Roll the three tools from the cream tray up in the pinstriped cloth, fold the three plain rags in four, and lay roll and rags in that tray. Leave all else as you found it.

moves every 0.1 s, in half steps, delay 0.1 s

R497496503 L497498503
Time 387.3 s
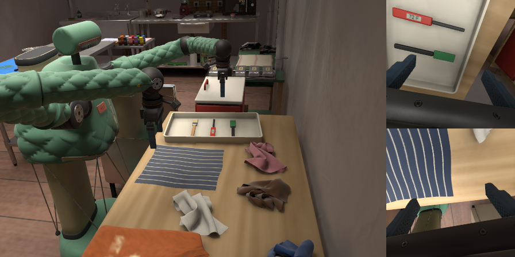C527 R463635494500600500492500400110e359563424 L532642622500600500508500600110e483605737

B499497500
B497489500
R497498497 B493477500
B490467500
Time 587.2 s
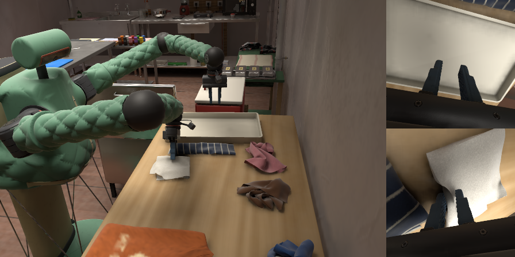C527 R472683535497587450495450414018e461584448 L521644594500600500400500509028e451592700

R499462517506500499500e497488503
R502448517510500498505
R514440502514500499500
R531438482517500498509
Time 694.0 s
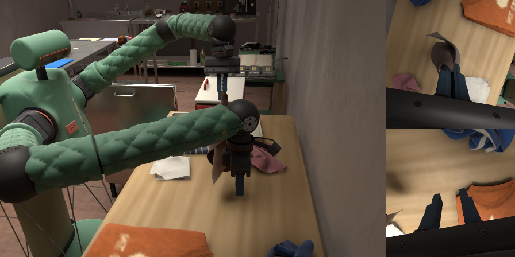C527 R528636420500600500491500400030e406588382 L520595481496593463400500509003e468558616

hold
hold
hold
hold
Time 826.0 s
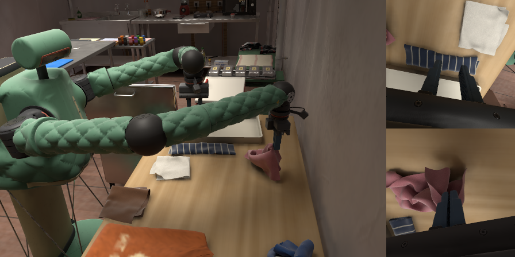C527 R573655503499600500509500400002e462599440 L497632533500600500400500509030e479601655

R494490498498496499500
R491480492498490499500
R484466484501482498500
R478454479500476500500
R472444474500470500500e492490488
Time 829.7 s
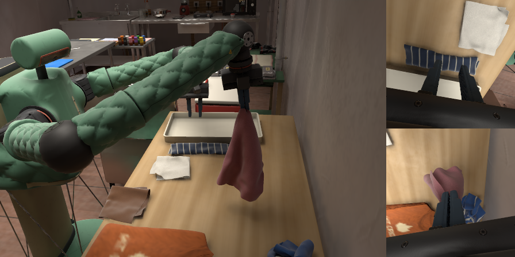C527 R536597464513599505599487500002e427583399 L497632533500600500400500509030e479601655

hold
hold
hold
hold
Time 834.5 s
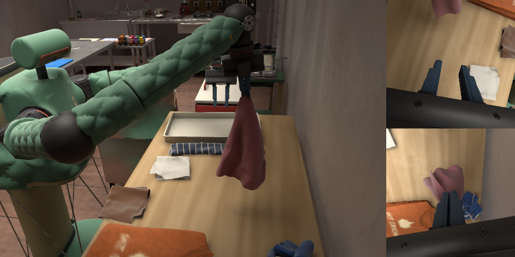C527 R537585464514599507599486499002e427578402 L524611506495584446400500509030e483614644

R499478502 L538466464465500502503
R497476500500500497500 L535468464465500502500
R496478499 L533468467466498503500
R496480499501500498500 L527472473469498503500
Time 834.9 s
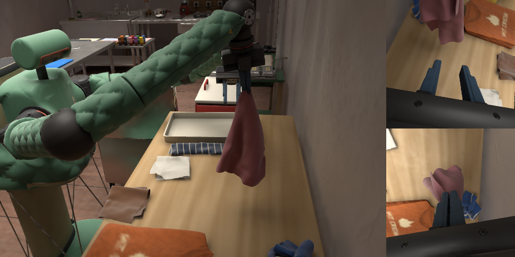C527 R537582464515599507599485499002e427577402 L531605499493570429400500509033e485620640

R497484500 L521478481473500501500
R496488502 L513486487480500499500
R496490502 L508490494487500500500
hold
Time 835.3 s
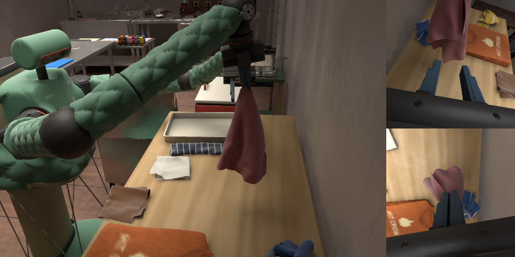C527 R537579463515599508599485499002e427576403 L537601493493554416400500509033e485629637

hold
hold
L499496502
hold
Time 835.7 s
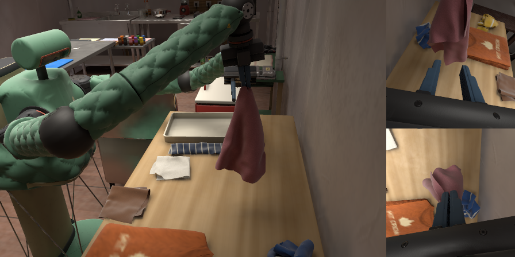C527 R536579463515599508599485499002e427576403 L537600493492553416400500509033e485629637

hold
hold
hold
hold
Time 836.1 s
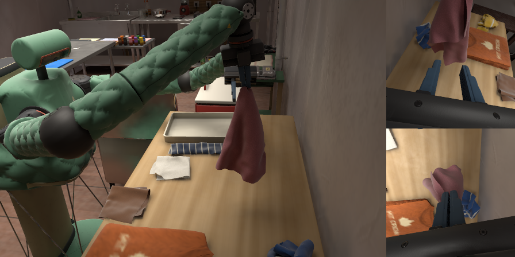C527 R537579463515599508599485499002e427576403 L537600493492553416400500509033e485629637

hold
hold
hold
L494496498497500500500
L491496490497500500497
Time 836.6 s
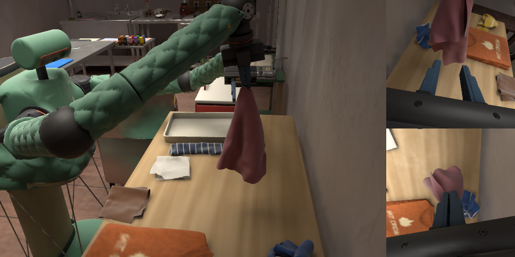C527 R537579463515599508599485499002e427576403 L537600493492553415400500509033e485629637

L484496476494500501500
L478494464494500501500
L475494455492500501500
L471492450490500499495
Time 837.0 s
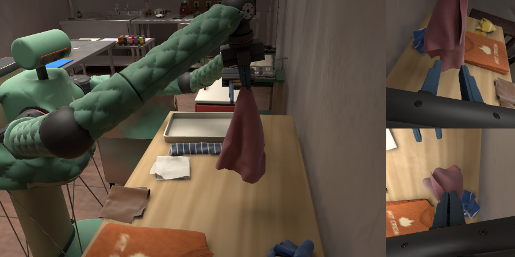C527 R537579463515599508599485499002e427576403 L534600487492550414400500509030e486630634

L473492454492498501500
L475490461492500501500
L482492475
L489496485497500500500
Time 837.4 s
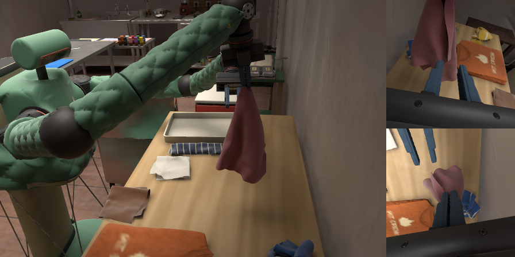C527 R537579463515599508599485499002e427576403 L528599476492544411400500509025e486632627

hold
hold
hold
hold
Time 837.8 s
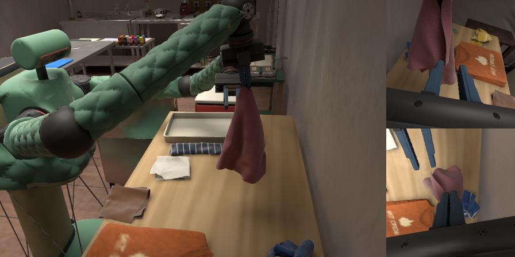C527 R537579463515599508599485499002e427576403 L528599475492544411400500509025e486632627

hold
L496496505
hold
hold
hold
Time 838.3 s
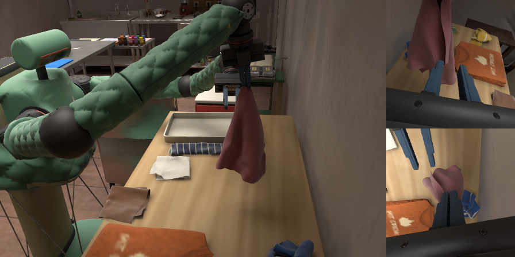C527 R537579463515599508599485499002e427576403 L528599475492544411400500509025e486633627

hold
hold
hold
hold
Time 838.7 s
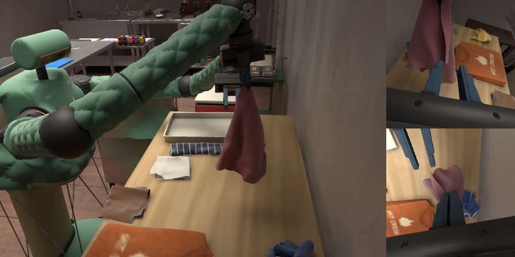C527 R537579463515599508599485499002e427576403 L528599476492544411400500509025e486633627

hold
L498498499
L498500493
L496504483498500499500
L493508474
L493512471
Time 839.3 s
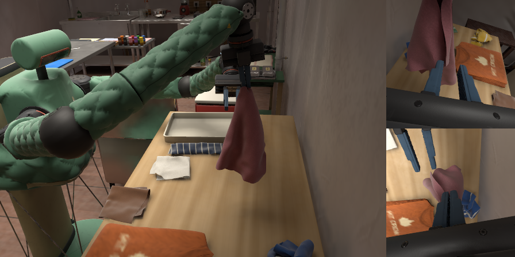C527 R537579463515599508599485499002e427576403 L528600474492544410400500509025e487633626

L495510472
L495506481
L496502489
L497500497
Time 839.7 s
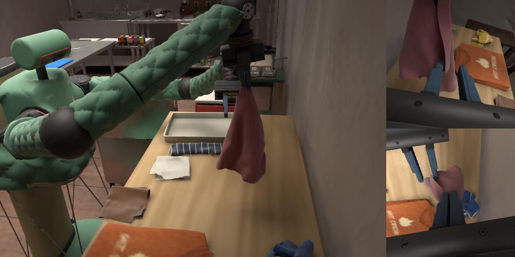C527 R537579463515599508599485499002e427576403 L527603467492543410400500509025e487634621

hold
hold
hold
hold
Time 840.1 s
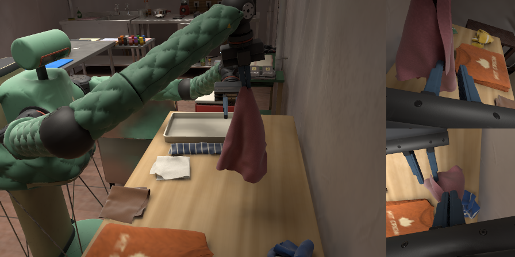C527 R537579463515599508599485499002e427576403 L527603466492543410400500509025e487634621

hold
hold
hold
hold
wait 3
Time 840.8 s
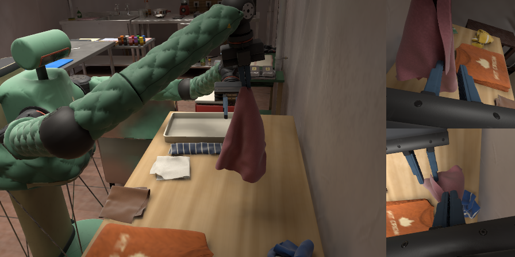C527 R537579463515599508599485499002e427576403 L527603466492543410400500509025e487634621

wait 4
L497496503
hold
L497496503500500500497
hold
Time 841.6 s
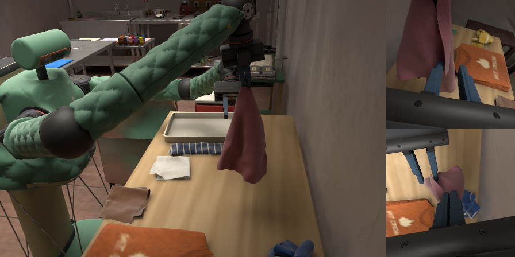C527 R537579463515599508599485499002e427576403 L527603467492543410400500509025e487634621

L499496502
L499498502500500500494
L497498500500500500487
L498498499
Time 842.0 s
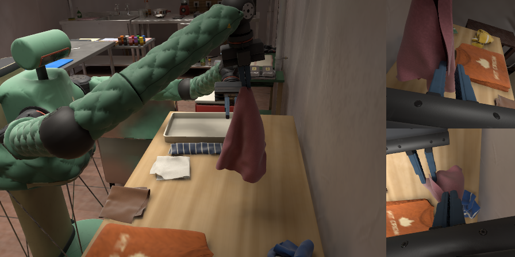C527 R537579463515599508599485499002e427576403 L527603466492544410400500509007e487634620

L500496500500500500493
L499498502
hold
hold
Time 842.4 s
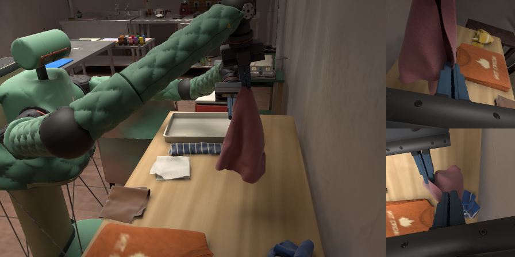C527 R537579463515599508599485499002e427576403 L527603466492544410400500509002e487634620

L499496502
hold
hold
hold
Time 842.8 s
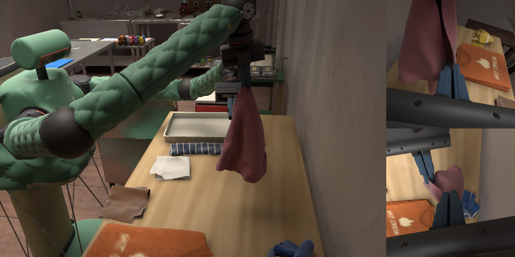C527 R537579463515599508599485499002e427576403 L527603466492544410400500509002e487634620

hold
hold
hold
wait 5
R497496503501500498500 L499492507503500500500
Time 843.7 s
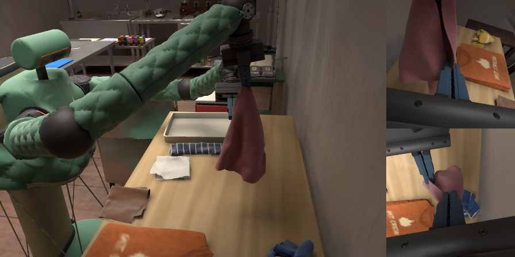C527 R537579463515599508599485499002e427576403 L527603466492544410400500509002e487634620

R497496503506500499500 L501486514507500498500
R494496501510500501500 L505478525513500497500
R493496502515500504500 L510470535517498498500
R493496502517500504500 L514462540521498499500
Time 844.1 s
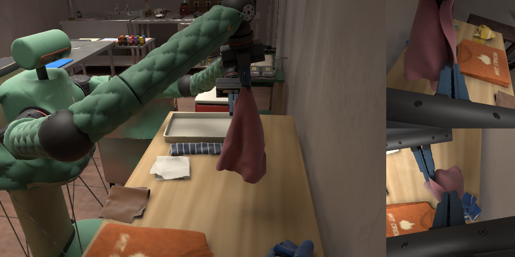C527 R536579462515598513599485498002e426577402 L529601469492550414400500509002e487630621

R493496505520502504500 L512456541525500498500
R492498504522502505500e508518496 L511452540527500496500
R493498502520502507500e511518499 L509450536525500498500
R493498502519502508500 L509446536527500499500
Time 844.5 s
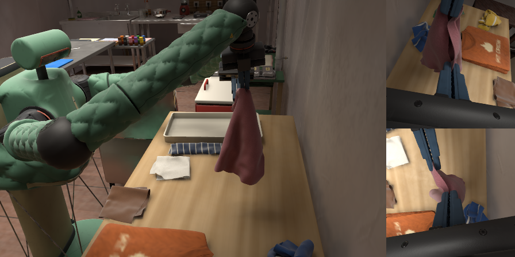C527 R535579463511595529599491494002e425581399 L532591478494566425400500509002e486611621

R493500505518502510500 L509446533527500496500
R495502506518502510500 L507448529524500496500
R495500506515502507500 L505452522520500498500
R495498506510502503500 L502464517514500499500
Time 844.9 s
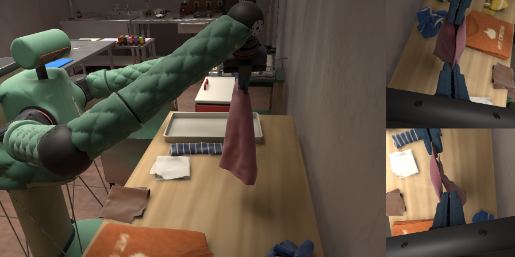C527 R534580463505591541600498492002e426585398 L534580484494578438400500509002e483596616

R495498503506500502500 L499476510510498498500
L501486508
hold
hold
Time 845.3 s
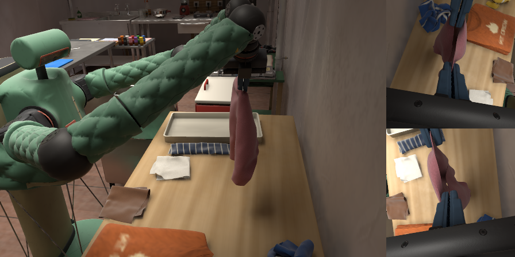C527 R534580464505590544600499492002e426586397 L535578485496581442400501508002e482592615

R497498500 L498496506
hold
hold
hold
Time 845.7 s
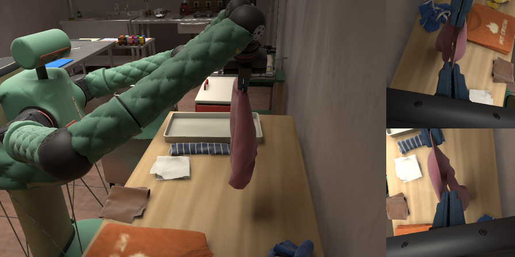C527 R534580464505590544600499492002e426586397 L535578485496581442400501508002e482592615

hold
hold
hold
hold
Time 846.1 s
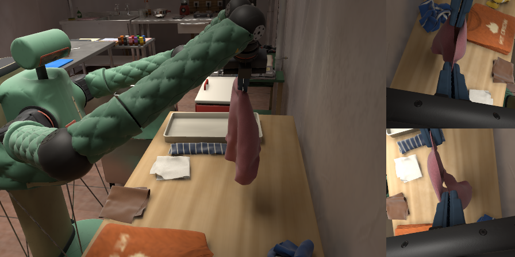C527 R534580464505590544600499492002e426586397 L535578485496581442400501508002e482592615

hold
hold
hold
hold
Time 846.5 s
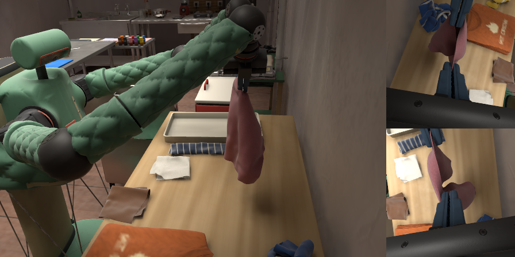C527 R534580464505590544600499492002e426586397 L535578485496581442400501508002e482592615

hold
hold
hold
hold
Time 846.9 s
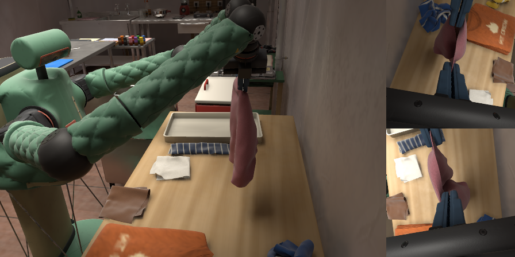C527 R534580464505590544600499492002e426586397 L535578485496581442400501508002e482592615

hold
hold
hold
hold
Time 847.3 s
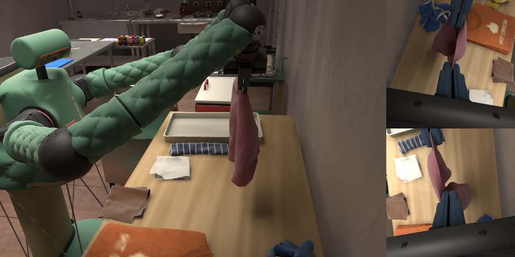C527 R534580464505590544600499492002e426586397 L535578485496581442400501508002e482592615

hold
hold
hold
hold
